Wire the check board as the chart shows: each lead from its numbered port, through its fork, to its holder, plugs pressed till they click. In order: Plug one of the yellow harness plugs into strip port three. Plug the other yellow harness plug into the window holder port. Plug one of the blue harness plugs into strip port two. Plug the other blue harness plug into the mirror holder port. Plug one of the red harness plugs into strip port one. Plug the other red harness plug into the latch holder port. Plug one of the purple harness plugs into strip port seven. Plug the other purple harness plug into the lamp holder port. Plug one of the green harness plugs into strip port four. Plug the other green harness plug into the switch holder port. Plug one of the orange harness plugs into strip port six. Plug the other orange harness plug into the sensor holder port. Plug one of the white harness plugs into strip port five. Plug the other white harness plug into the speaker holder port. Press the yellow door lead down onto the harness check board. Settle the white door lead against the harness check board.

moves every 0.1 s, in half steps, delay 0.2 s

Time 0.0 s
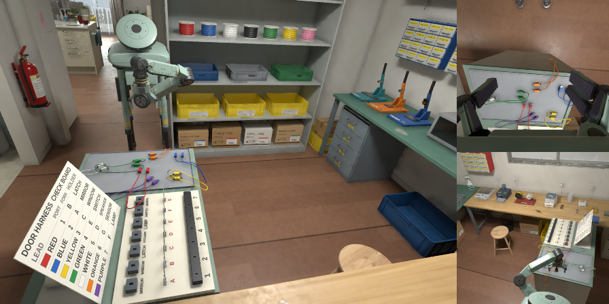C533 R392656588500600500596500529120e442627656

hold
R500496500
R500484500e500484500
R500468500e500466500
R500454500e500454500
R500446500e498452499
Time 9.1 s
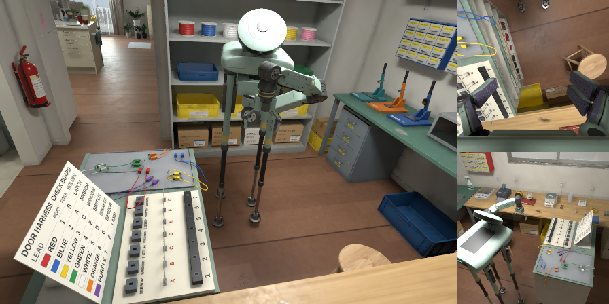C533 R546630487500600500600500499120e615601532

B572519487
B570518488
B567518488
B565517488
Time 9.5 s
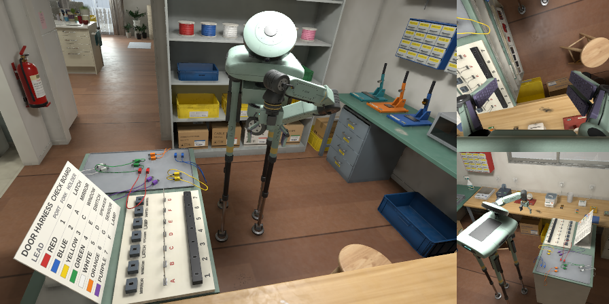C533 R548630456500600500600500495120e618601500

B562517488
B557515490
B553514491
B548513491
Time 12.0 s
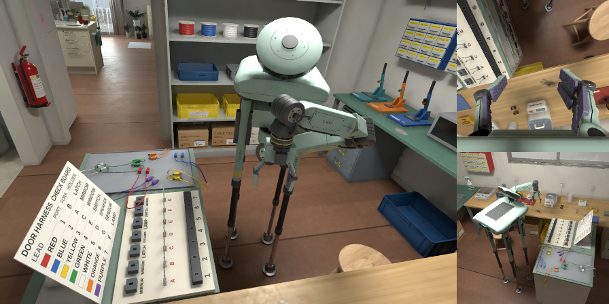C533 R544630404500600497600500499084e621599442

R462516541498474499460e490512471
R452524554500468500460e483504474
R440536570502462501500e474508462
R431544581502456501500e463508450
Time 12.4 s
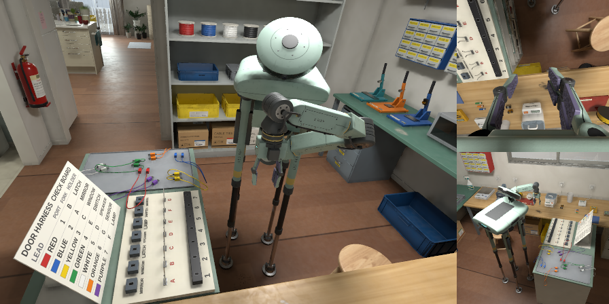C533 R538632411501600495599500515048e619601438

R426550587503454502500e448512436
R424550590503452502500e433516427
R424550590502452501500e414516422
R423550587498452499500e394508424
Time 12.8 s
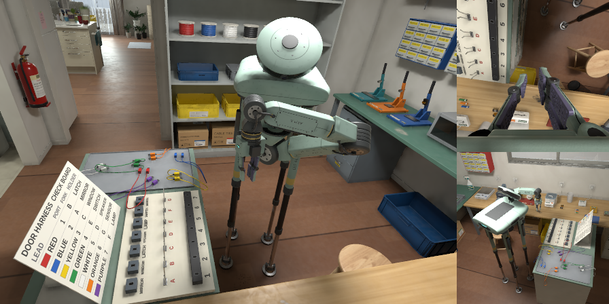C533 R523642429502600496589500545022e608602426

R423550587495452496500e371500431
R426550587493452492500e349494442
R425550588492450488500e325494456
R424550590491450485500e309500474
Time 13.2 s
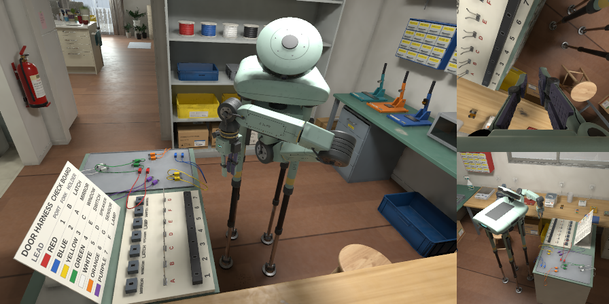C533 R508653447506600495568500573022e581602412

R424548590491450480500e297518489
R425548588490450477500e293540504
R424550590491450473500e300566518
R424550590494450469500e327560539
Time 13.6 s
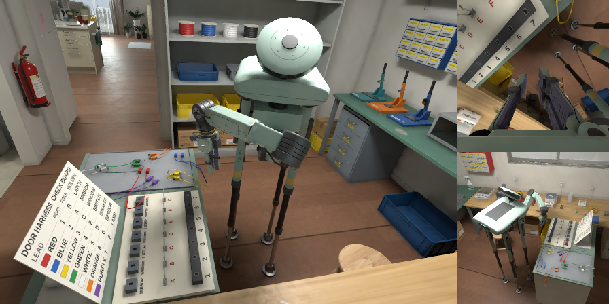C533 R492663466522597492537499593022e539605409

R424552590496450469500e356544557
R423554584498454473500
R419562576501460480500
R417570567502466484500
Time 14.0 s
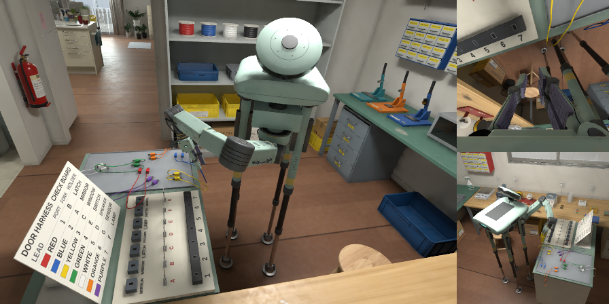C533 R476673485545589499502500600022e507615420

R421574552502474491500
R430568537502482497500e446538542
R445554525503488500500e463524534
R462536516502492501500
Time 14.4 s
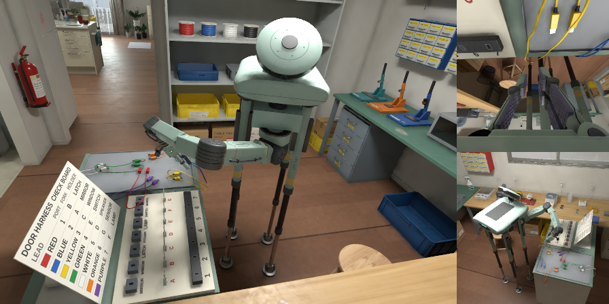C533 R460688498554584510480501598022e491625431

R479520507
hold
hold
hold
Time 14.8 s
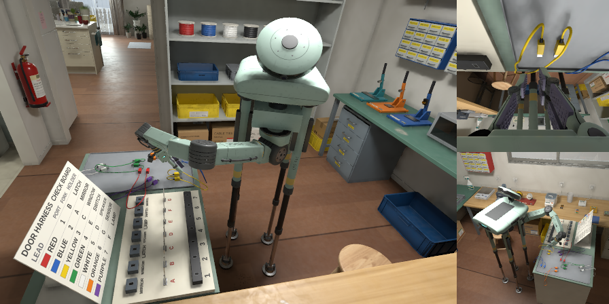C533 R454694501554583513476500597022e488628434

R503516500
R503536502
R499552504
R491556508500500503500
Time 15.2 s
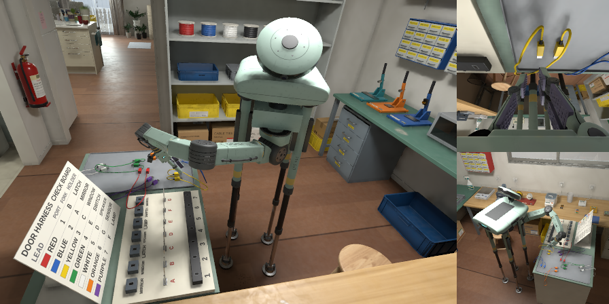C533 R454696501553584514476500597022e487629434

R479546507
R472534506
R465530503
R466536498497498500478
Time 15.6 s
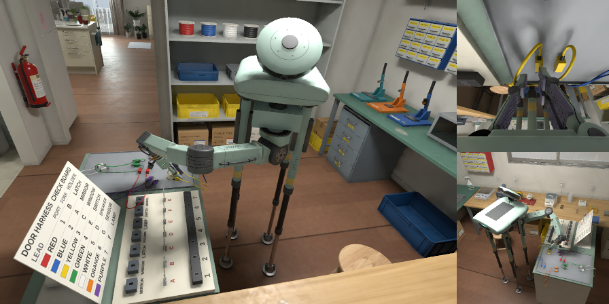C533 R452705503553584514476499597021e484634437

R482534494
R496506499499500502500
R497504498
hold
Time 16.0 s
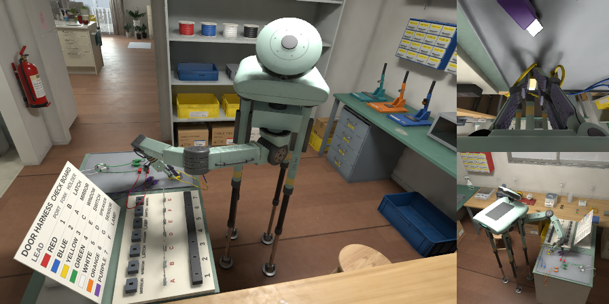C533 R447709504553583514475499597014e482637439

hold
hold
hold
hold
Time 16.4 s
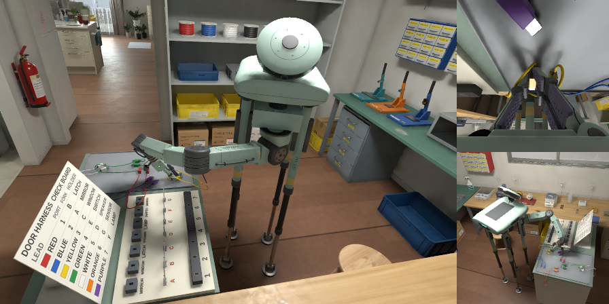C533 R447709504553584514475499597013e482637439

hold
R500500500500500500500
hold
hold
hold
R500500500
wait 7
R500500500500500500510
R500500500500500500506
hold
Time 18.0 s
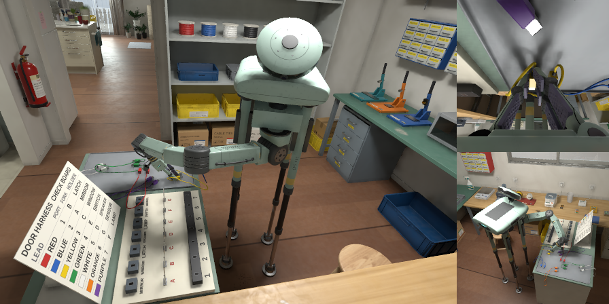C533 R447709504553584514475499597016e482637439

hold
hold
hold
R500500500500500500495
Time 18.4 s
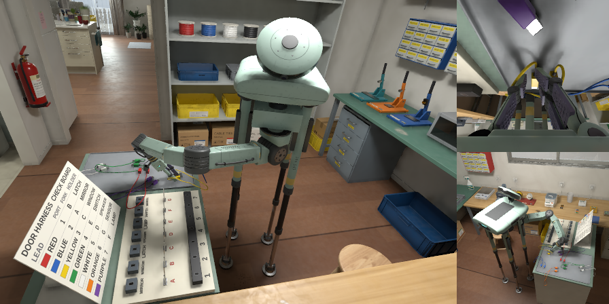C533 R447709504553584514475500597023e482637439

hold
hold
hold
R500494500
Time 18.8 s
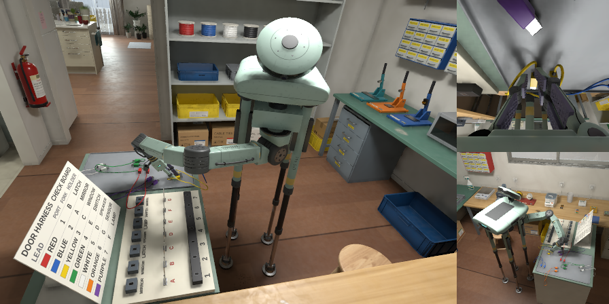C533 R447709504553584514475499597019e482637439

R498484499
R498466499
R500454500499500502500
R500458500
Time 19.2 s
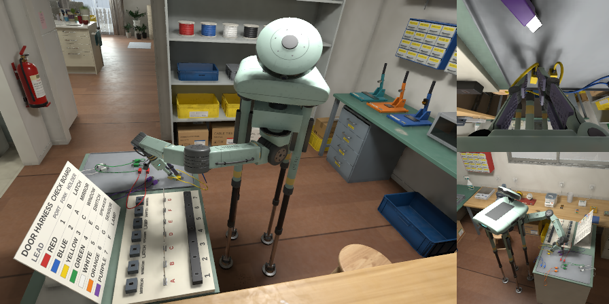C533 R446705503553584514475500597021e483635439

R500470500
R500486500
hold
hold
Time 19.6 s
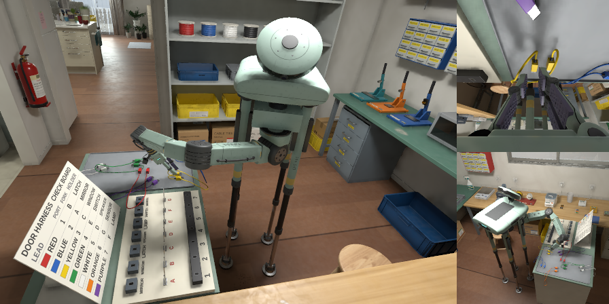C533 R446699503552584513475500597021e484631439

R500500500
R503500500
R515500497
R531498494
R537498491
R536498493
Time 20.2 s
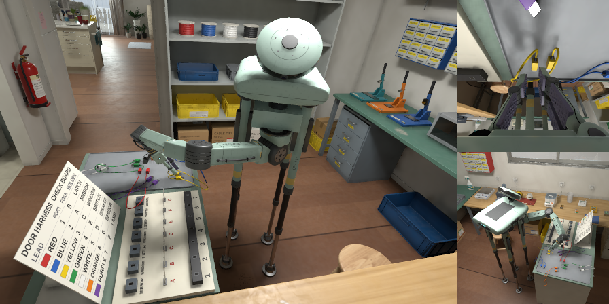C533 R449699503552584513475500597021e485631437

R522498495
hold
R500500500
hold
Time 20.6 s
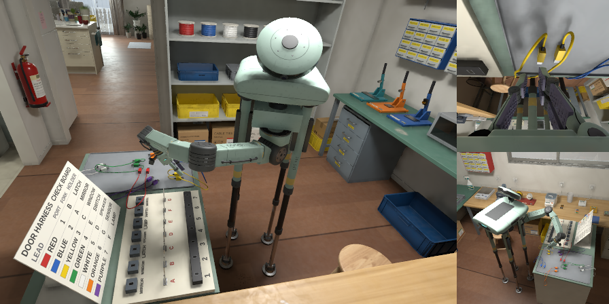C533 R455698502552584513475500597021e488629433

R499502502
R488506506501506498500
R476514511501512498500
R469524516500514500500
R472530516498514499500
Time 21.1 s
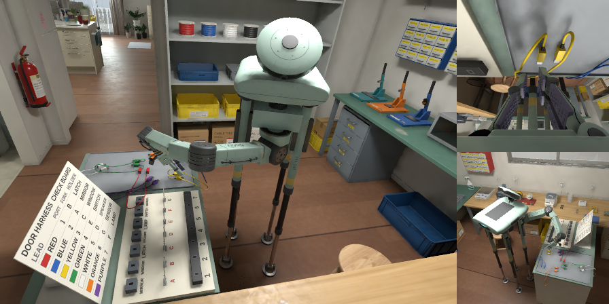C533 R453699503553584512478499598021e485631436

R481532511
R492534504500504500500
R500532500
R500528500
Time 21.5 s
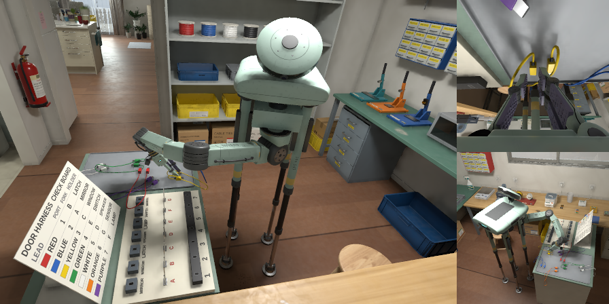C533 R448705505555583508486500599021e481636442

R500518500
hold
R500506500499500502479
hold
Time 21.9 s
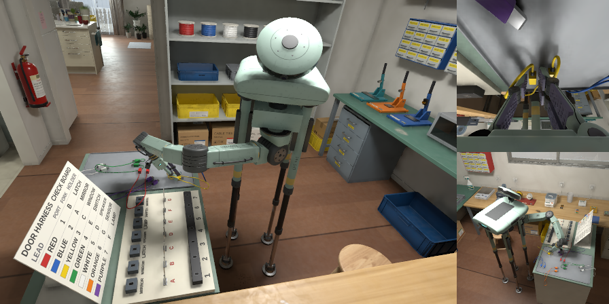C533 R448709505555583508486500599021e481638442

hold
hold
R501504496
hold
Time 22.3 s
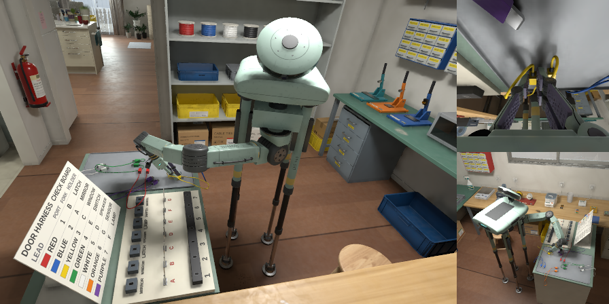C533 R448710506554584508486500599014e480638442

hold
hold
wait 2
R501488496
R501468493
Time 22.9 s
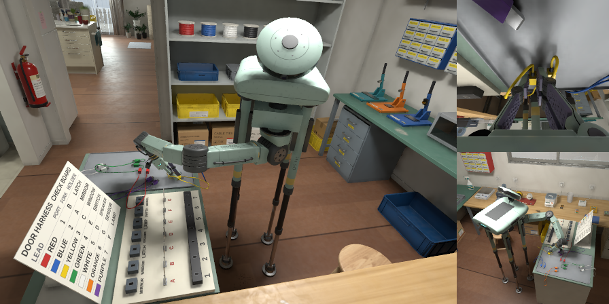C533 R448710506554584508486499599013e481638442

R503438490499504504500
R507418478501512508500
R514406460499520514500
R519406441499526520500
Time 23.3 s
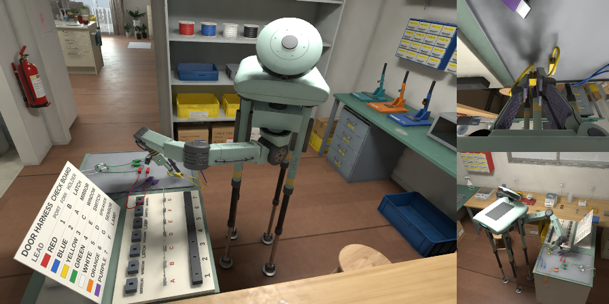C533 R449698503551586506490500599013e483631440

R526428419502536527500
R532456398502542532500
R537482386504546534500
R538494385508546535500
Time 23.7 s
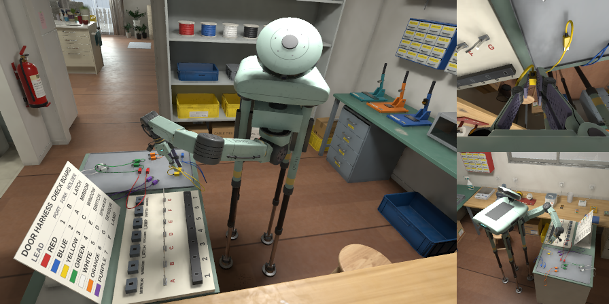C533 R454683487534594496514499599013e498618427

R538500385511546534500
R538502387515546532500
R539502386516546531500
R538500385519546531500
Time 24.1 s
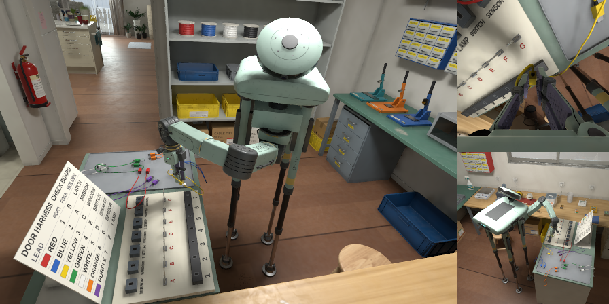C533 R462682463507600497547499588013e527619407

R538500385523546529500
R539500386524548527500
R541500387527548524500
R540500389528546522500
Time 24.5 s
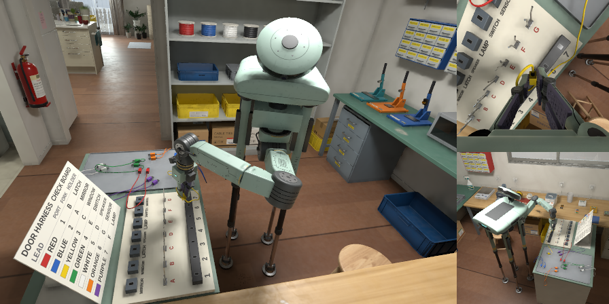C533 R470682438487598515574500568013e561637396

R540506389531546519500
R539516393529546515500
R535532408527540511500
R528546426522534507500
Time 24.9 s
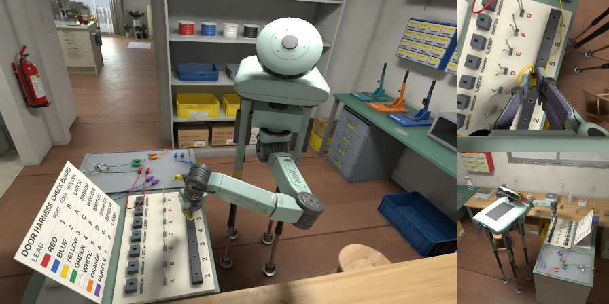C533 R478683415482589541592500540013e575655397

R517546452515522504500e492522501
R510536472509514502500e496498499
R503518490e497486498
R500506497e498492499
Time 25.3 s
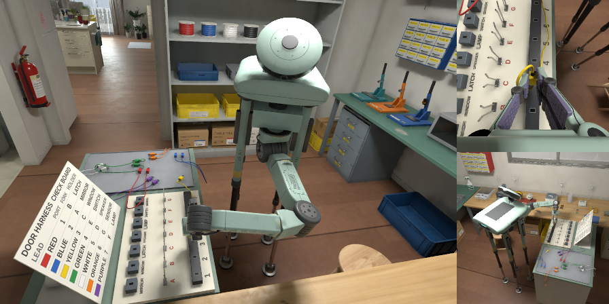C533 R483692403486582556597500523013e575661397

Re498494499
hold
hold
hold
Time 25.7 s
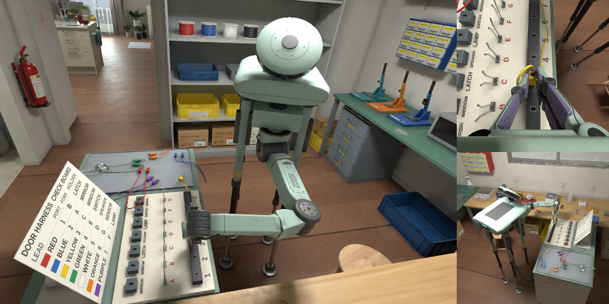C533 R483693403487582556597500522013e575660397

R500492500500490500500
R499484502500478500500
R499476502500460500500
R496472502500446500500
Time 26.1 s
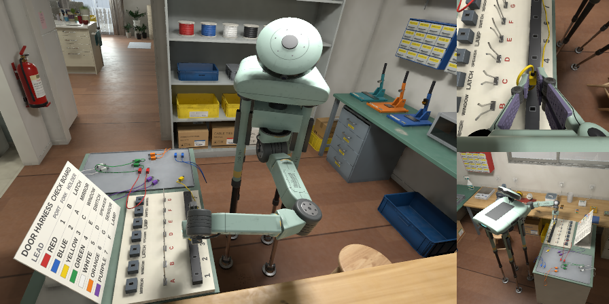C533 R483691403483582554596500529013e577659398

R496476502500438500500
R498482503502434501500
R498490503500432503500
R498494503500432503500
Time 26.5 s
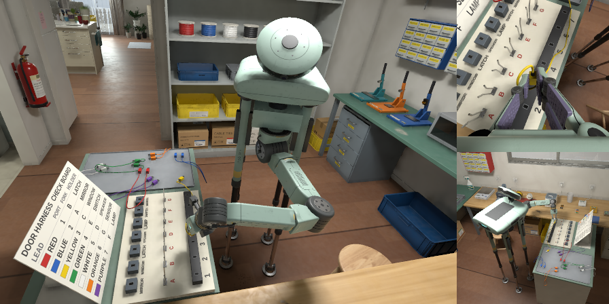C533 R482686403462582542574500567013e590658401

R498496503500432500500
R498498503500434500500
R498500503500434500500
R499500502500430500500
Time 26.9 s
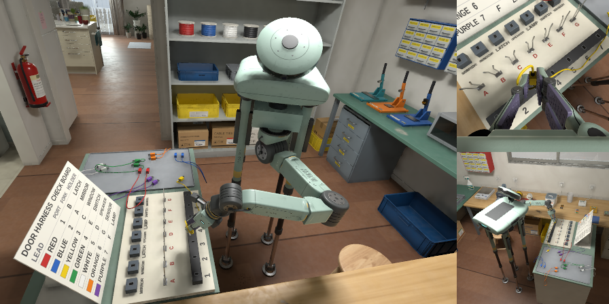C533 R481686404446582519534501594013e601654406

R499500502500432500500
R500500503500432500500e500454503
R500498503500432500500
R500500503500432500500
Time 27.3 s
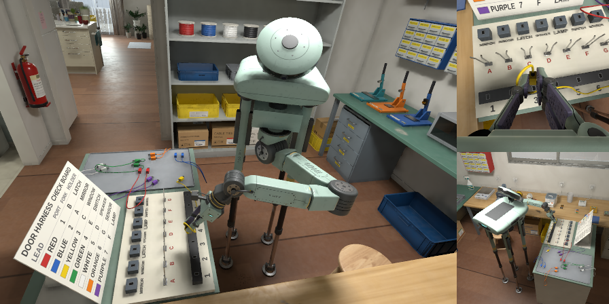C533 R481686405444582490485501599013e605643408

R500500503500432500500
R500500503500432500500
R500500503500430500500
R500500503500430500500
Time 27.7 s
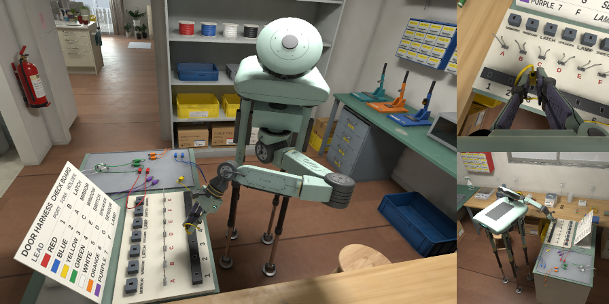C533 R481686405455582465440501580013e596634405

R502500504500430500500
R502502504500430500500
R502506504501430498500
R502508504501432498500
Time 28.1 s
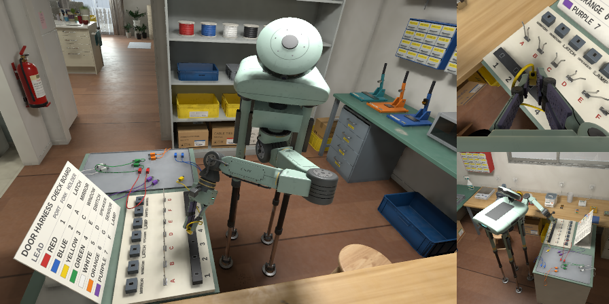C533 R481686406477582447409500541013e577627400

R502518507501436498500
R502524507498440499500e415476504
R501528506498452499500e433474508
R502526504500466500500e456492504
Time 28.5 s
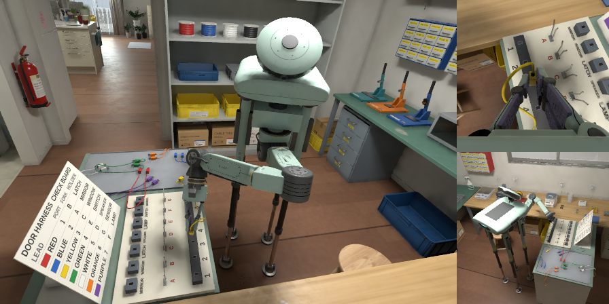C533 R482689407504582443400501495013e558624399

R502518501
hold
R499500502500500500500
hold
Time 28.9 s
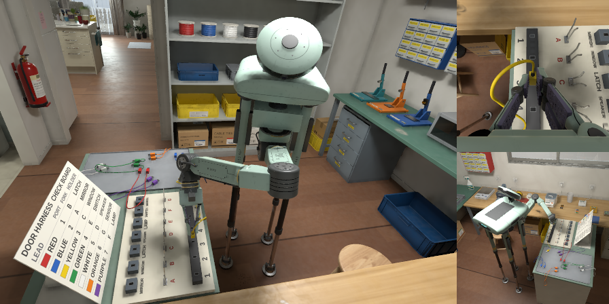C533 R482693407512582444402501480013e552624399

R500500500
hold
hold
R499504502493500499500
R500508503482500496500
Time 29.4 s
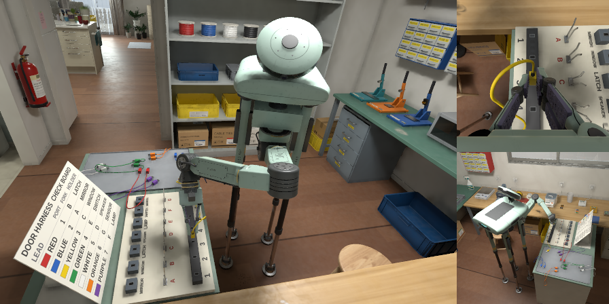C533 R482693407512582444402501480013e552624399

R501512506468498492500
R499516507459498491500
R498514509461500492500e410488526
R499512507468500495500e421480532
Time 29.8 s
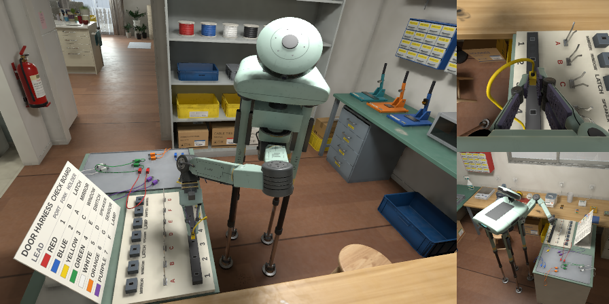C533 R482695408515571432402501479013e540622401

R499512504481498498500e450486521
R500518503
R500520500498500499500
R500518500
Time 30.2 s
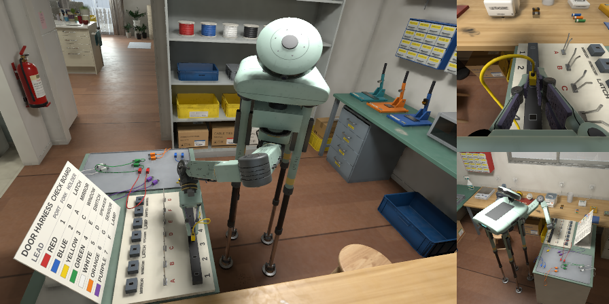C533 R482698409518556419402500478013e529620406

hold
hold
hold
R501512498
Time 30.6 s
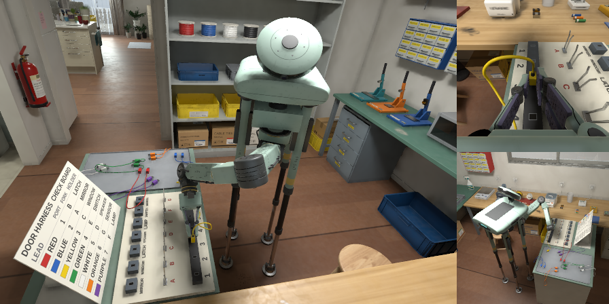C533 R482700409518554418402500479013e527622406

R501520498
R501524498
R500526497
hold
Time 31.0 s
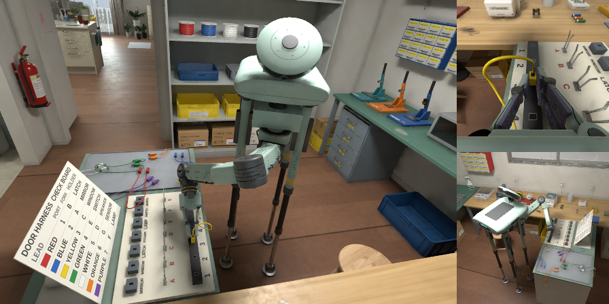C533 R482701409518554418402500479013e526623406

R501520496
hold
hold
R501510498
R501502498507500501514
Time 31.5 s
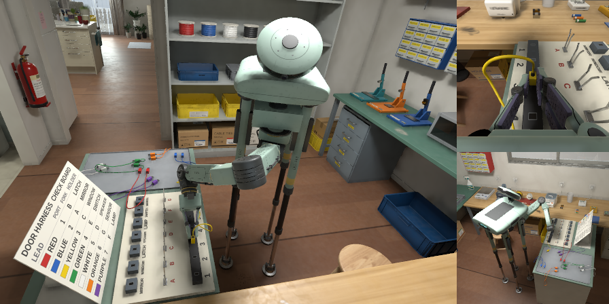C533 R482701409518553417402500478013e526623406

R501500498
hold
hold
R500500500500500500500
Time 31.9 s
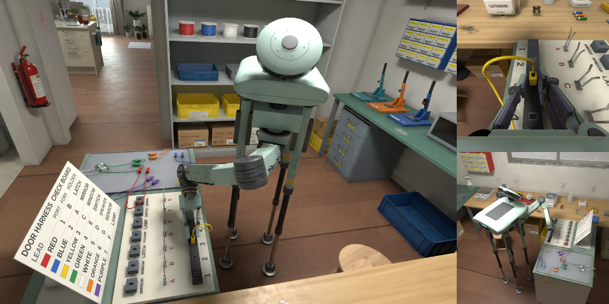C533 R482701409518556419402500478027e528622405

hold
hold
hold
R497490513
R492474529
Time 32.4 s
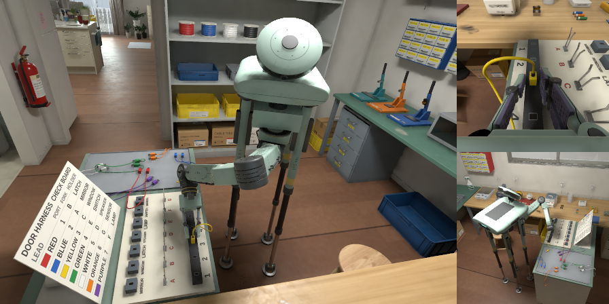C533 R482701409518555419402500478027e528622405

R487450551502502501500e477476520
R483432566506502502507e477438535
R481412569518506504500e507420533
R478404569529512508509e540434517
